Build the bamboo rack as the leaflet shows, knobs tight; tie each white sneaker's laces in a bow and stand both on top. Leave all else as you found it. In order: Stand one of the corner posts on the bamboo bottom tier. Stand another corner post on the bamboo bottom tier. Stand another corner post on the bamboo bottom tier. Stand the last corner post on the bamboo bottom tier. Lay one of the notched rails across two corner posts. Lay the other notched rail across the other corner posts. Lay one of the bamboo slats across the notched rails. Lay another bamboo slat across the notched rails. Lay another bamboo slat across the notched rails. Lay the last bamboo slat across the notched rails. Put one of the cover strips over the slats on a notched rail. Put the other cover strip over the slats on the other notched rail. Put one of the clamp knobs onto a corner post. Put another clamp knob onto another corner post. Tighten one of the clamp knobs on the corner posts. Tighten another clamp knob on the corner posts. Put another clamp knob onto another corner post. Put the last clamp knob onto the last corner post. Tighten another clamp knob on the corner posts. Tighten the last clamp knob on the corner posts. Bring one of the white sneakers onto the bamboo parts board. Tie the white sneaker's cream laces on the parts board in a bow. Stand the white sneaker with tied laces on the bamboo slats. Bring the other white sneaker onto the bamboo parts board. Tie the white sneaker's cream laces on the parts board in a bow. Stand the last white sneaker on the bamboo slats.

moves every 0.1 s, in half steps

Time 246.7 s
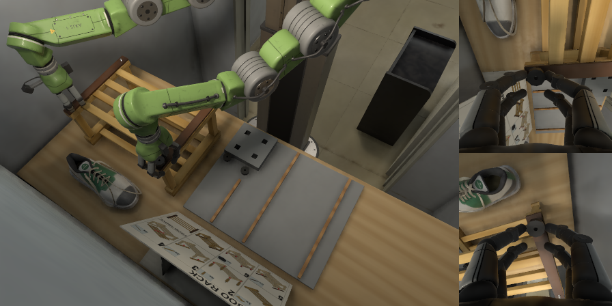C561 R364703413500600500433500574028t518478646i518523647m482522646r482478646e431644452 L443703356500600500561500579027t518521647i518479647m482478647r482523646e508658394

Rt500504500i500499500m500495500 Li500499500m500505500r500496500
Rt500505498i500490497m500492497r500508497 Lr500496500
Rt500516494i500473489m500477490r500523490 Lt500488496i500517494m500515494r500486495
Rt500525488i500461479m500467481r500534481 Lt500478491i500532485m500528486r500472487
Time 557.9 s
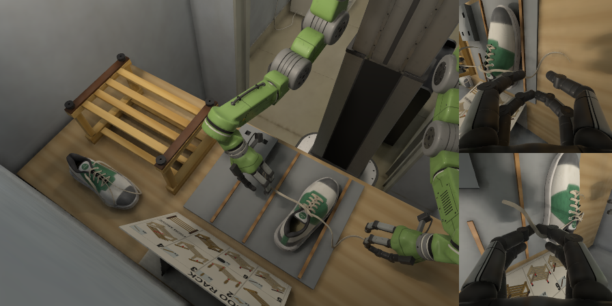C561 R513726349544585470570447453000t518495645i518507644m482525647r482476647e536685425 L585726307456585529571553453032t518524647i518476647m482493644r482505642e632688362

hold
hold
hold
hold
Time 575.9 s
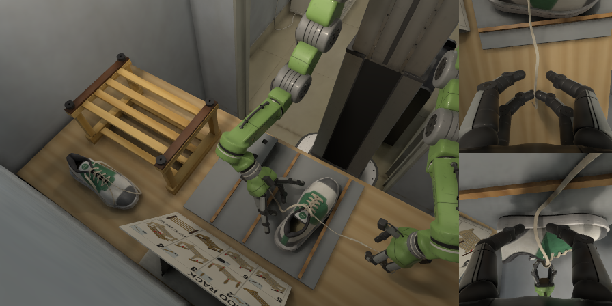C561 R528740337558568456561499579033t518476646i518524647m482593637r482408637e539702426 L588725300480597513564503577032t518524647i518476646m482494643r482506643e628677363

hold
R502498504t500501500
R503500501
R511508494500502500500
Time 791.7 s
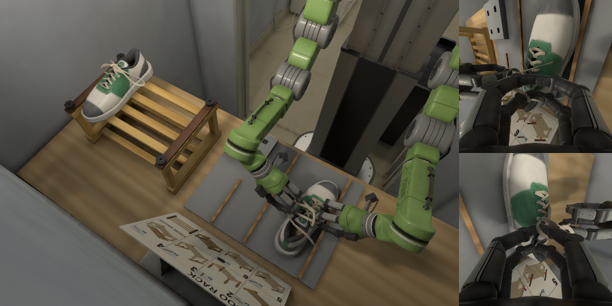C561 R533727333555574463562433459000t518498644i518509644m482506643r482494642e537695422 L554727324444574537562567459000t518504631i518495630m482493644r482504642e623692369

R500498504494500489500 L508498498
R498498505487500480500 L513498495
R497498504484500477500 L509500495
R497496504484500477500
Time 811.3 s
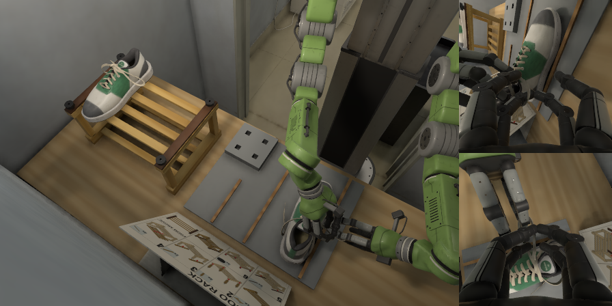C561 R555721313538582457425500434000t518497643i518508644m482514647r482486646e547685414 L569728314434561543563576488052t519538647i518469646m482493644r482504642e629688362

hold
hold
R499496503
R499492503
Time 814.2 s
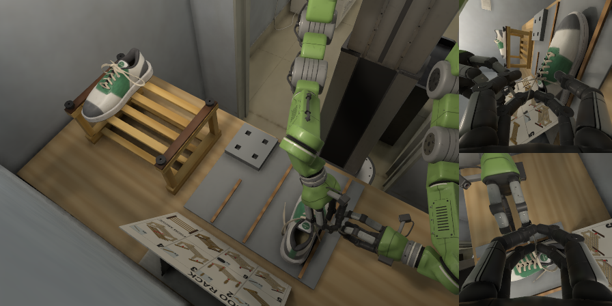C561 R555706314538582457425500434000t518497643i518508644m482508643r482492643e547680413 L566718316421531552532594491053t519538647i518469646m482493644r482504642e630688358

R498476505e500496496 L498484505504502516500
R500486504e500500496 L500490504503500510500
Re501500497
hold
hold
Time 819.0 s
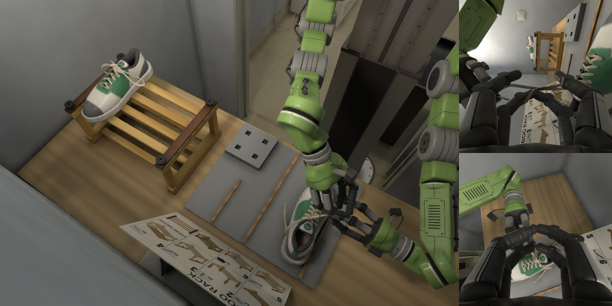C561 R555683315544574450425500434000t518497643i518508644m482508643r482492643e545673412 L559705321417500556500600499053t519538647i518469646m482492644r482503642e629689360

hold
hold
hold
hold
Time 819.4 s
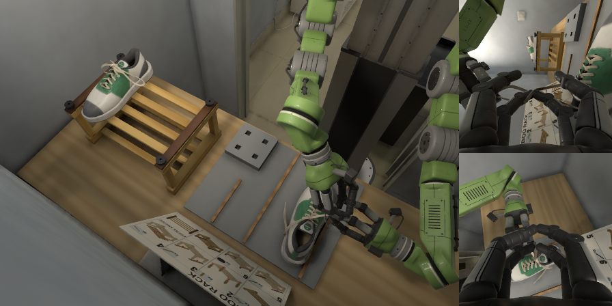C561 R555683315544574450425500434000t518497643i518508644m482508643r482492643e545673412 L559705321417500556500600499053t519538647i518469646m482492644r482503642e629689360

hold
hold
hold
hold
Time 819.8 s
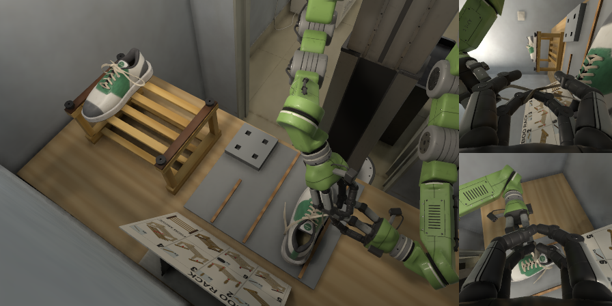C561 R555683315544574449425500434000t518497643i518508644m482508643r482492643e545673412 L559705321417500556500600499053t519538647i518469646m482492644r482503642e629689360

hold
hold
hold
hold
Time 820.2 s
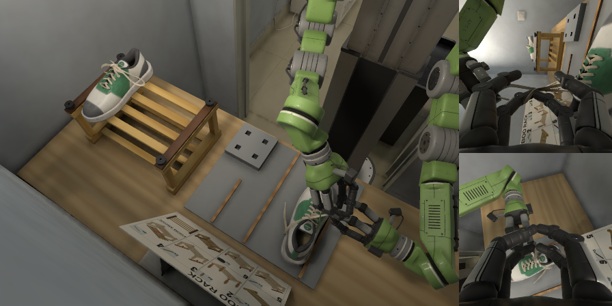C561 R555683315544574449425500434000t518497643i518508644m482508643r482492643e545673412 L559705321417500556500600499053t519538647i518469646m482492644r482503642e629689360

hold
hold
hold
hold
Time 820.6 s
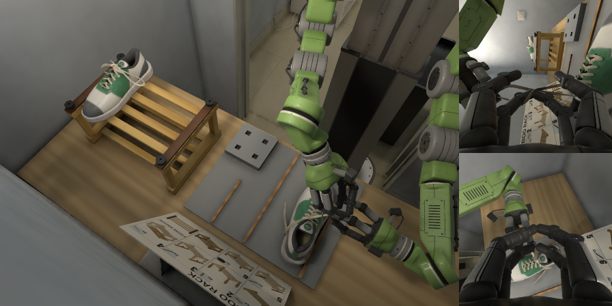C561 R555683315544574449425500434000t518497643i518508644m482508643r482492643e545673412 L559705321417500556500600499053t519538647i518469646m482492644r482503642e629689360

hold
hold
hold
hold
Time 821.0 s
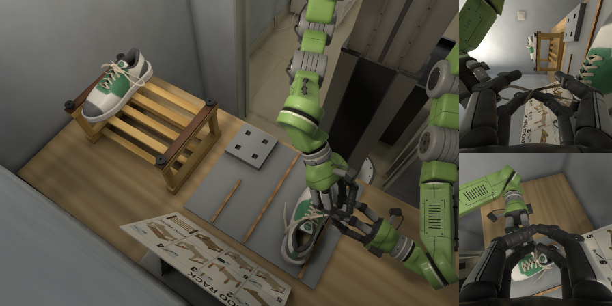C561 R555683315544574449425500434000t518497643i518508644m482508643r482492643e545673412 L559705321417500556500600499053t519538647i518469646m482492644r482503642e629689360

R500504500
R500510496503500501500
R501514493504500503500
R503516492
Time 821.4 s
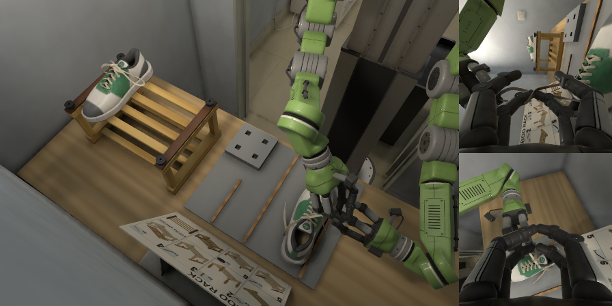C561 R556685313543575451425500434000t518497643i518508644m482508643r482492643e545673411 L559706321417500555500600500053t519538647i518469646m482493644r482504642e629689360

R503518492502500504500
R502516495
R501508497501500502500
hold
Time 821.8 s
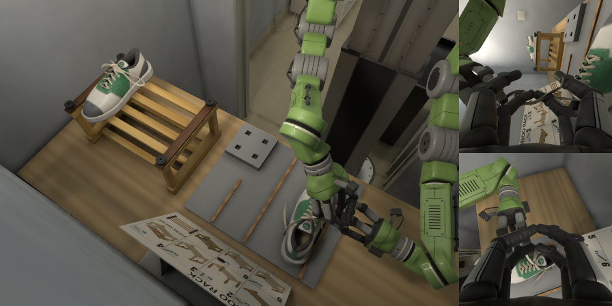C561 R556688311542577452425500434000t518497643i518508644m482508643r482492643e545673410 L559706321417500555500600500053t519538647i518469646m482493644r482504642e629689360

hold
hold
Rm500508503r500490503
Rm500513503r500486503
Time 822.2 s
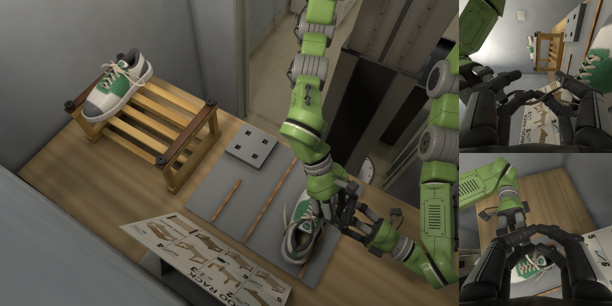C561 R556688311542577452425500434000t518497643i518508644m482510644r482489644e545673410 L559706321417500555500600500053t519538647i518469646m482493644r482504642e629689360

Rm500513503r500486503
Rm500512501r500486502
Rm500512501r500487501
Rm500511500r500487500
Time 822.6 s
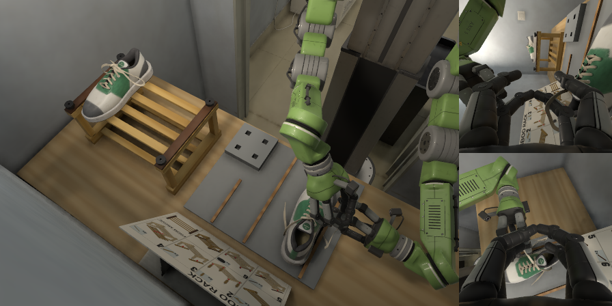C561 R556688311542577452425500434000t518497643i518508644m482526647r482472647e545673410 L559706321417500555500600500053t519538647i518469646m482493644r482504642e629689360

Rr500489500
hold
Rr500496500
hold
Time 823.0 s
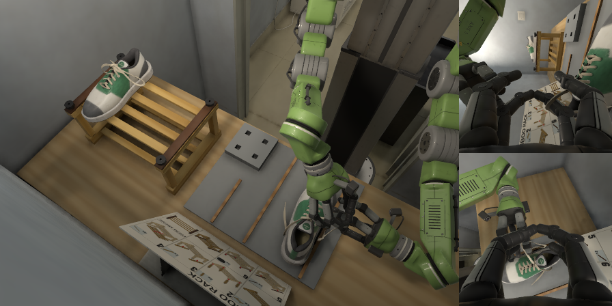C561 R556688311542577452425500434000t518497643i518508644m482531646r482463647e545673410 L559706321417500555500600500053t519538647i518469646m482493644r482504642e629689360

hold
hold
hold
hold
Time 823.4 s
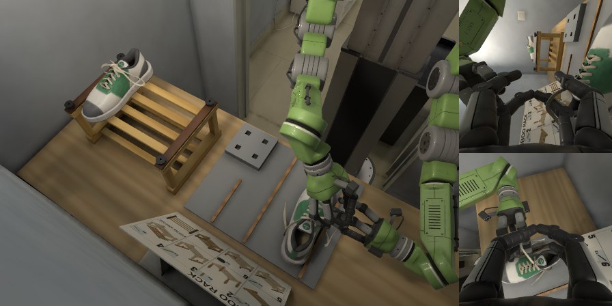C561 R556688311542577452425500434000t518497643i518508644m482531646r482463647e545673410 L559706321417500555500600500053t519538647i518469646m482493644r482504642e629689360

hold
hold
hold
hold
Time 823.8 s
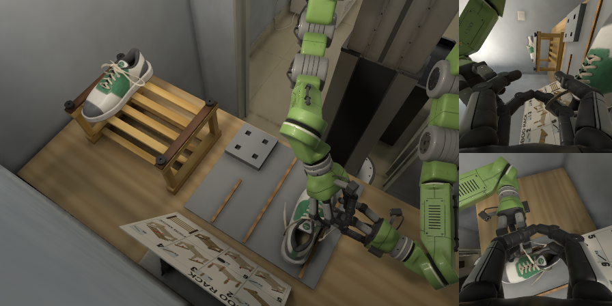C561 R556688311542577452425500434000t518497643i518508644m482531646r482463647e545673410 L559706321417500555500600500053t519538647i518469646m482493644r482504642e629689360

hold
hold
hold
hold
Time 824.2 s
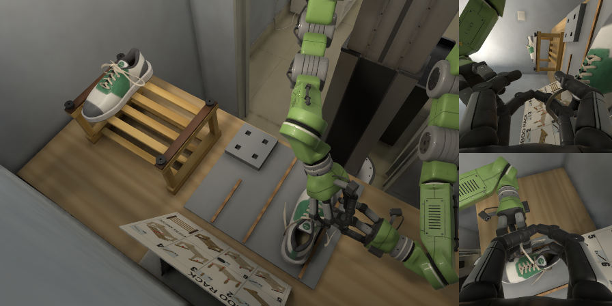C561 R556688311542577452425500434000t518497643i518508644m482531646r482463647e545673410 L559706321417500555500600500053t519538647i518469646m482493644r482504642e629689360

hold
R485498515497486506500 L507504496502498486500
R473500525492472515500e486504498 L515512490505496470500e504494498
R465500532490464521500 L520514487506494463500e505486497
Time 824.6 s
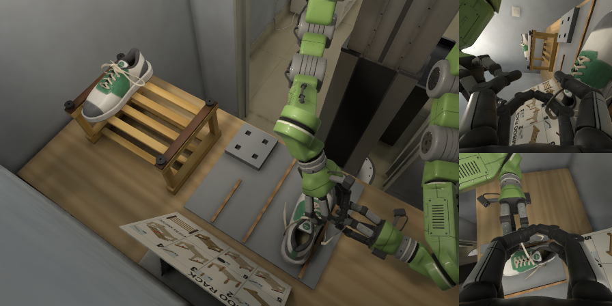C561 R552689314543578454434492425000t518497643i518508644m482531646r482463647e544673410 L561708319416510554514599502053t519538647i518469646m482493644r482504642e630689360

R465500532489462522500 L520514490505494461500
R465500532489462522500 L517512489505494461500
R466506531490464521500 L517514489507494461500
R467508528490464521500 L517512489508492462500
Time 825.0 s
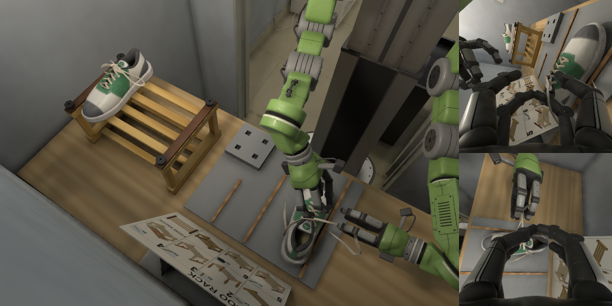C561 R546689320542581459456479413000t518497643i518508644m482531646r482463647e542673411 L565711316419529551537593507053t519538647i518469646m482493644r482504642e630685360

R470516525490464521500 L515514490506490463500
R473522521490462519500 L513516491506488463500
R474524520490462519500e489516497 L513514491507486465500
R476526519490462519500 L512514492507484465500
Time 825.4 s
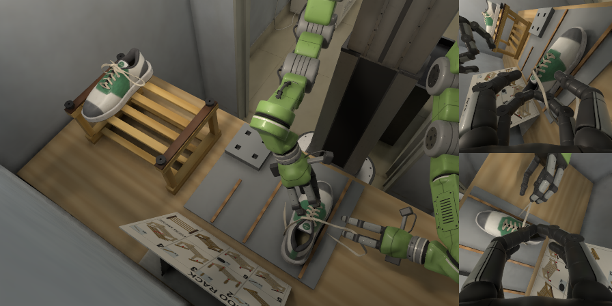C561 R539694325540584464489466407000t518497643i518508644m482531646r482463647e540675412 L568716313426549546561577517053t519538647i518469646m482493644r482504642e630684360

R476528519490462519500 L509516491507484465500
R476528519490462519500 L509516491507484465500
R474530520490464519500 L510516493507482465500
R474528520490462519500 L512516492505482466500
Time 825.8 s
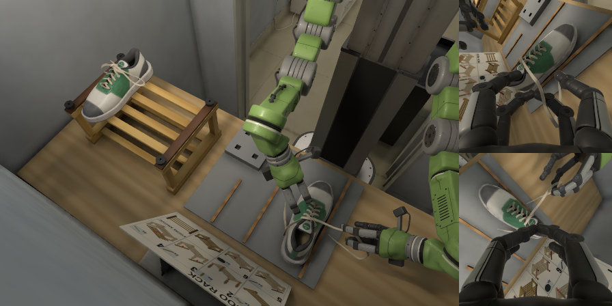C561 R534701329538587469519459411000t518497643i518508644m482531646r482463647e538678413 L570720311435565540576558529053t519538647i518469646m482493644r482504642e629683361

R476528519489462517500 L512518492505482466500
R476528519490462516500 L512518489504480469500
R475528517490462516500 L512520489504480469500
R475528517490460516500 L514522488503478471500
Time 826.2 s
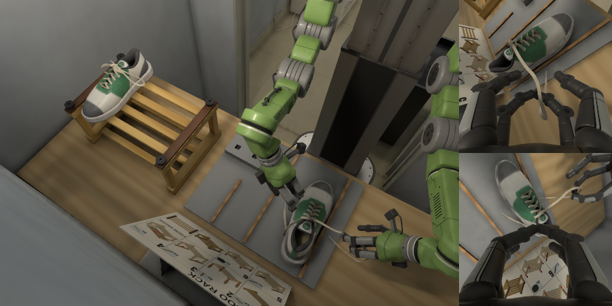C561 R529707333535589472548457424000t518497643i518508644m482531646r482463647e537682414 L573725308446577534582539542053t519538647i518469646m482493644r482504642e628682361

R476528519492460515500 L515522485502478474500
R476528519492460515500 L516524487502480474500
R475526517492460515500 L514522488501480475500
R476528519492460515500 L514524488501478475500
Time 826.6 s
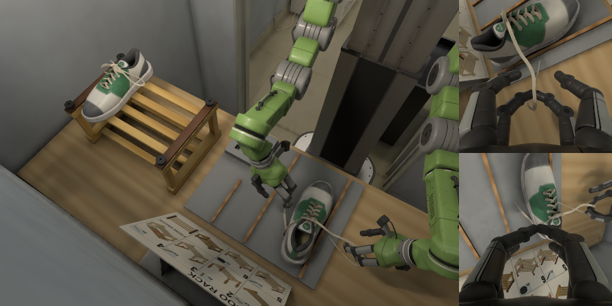C561 R523713336533592478573460444000t518497643i518508644m482531646r482463647e536684414 L577730304457586528580523555053t519538647i518469646m482493644r482504642e627682361

R478526518491464514500 L514522488500480478500
R488516511496478509500 L510512493500488487500
R496504505
hold
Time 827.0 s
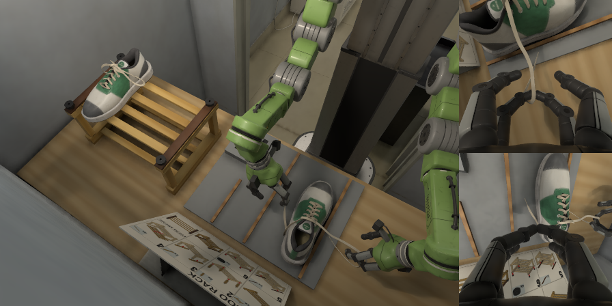C561 R521716338531593480582463456000t518497643i518508644m482531646r482463647e535686414 L578733302462589525577516561053t519538647i518469646m482493644r482504642e626682360

hold
hold
hold
R498504501487482497500 L504504498501498497500
R496510497478466496500 L509508495500494496500
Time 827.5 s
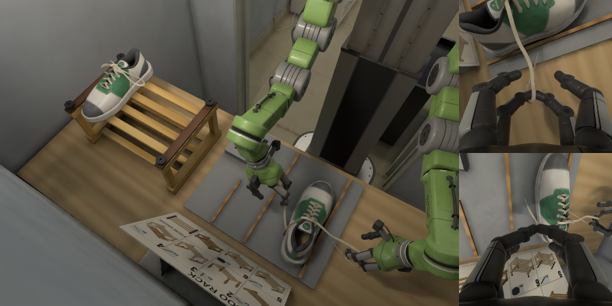C561 R521717338532592478584461461000t518497643i518508644m482531646r482463647e535687415 L579733302462589525577515562053t519538647i518469646m482493644r482504642e626682360

R495512496473460496500 L512510492500492496500
R495512496473458496500 L512510492500494496500
R495512496470460495500 L512510492499494494500
R495512496470462498500 L512510494499494494500
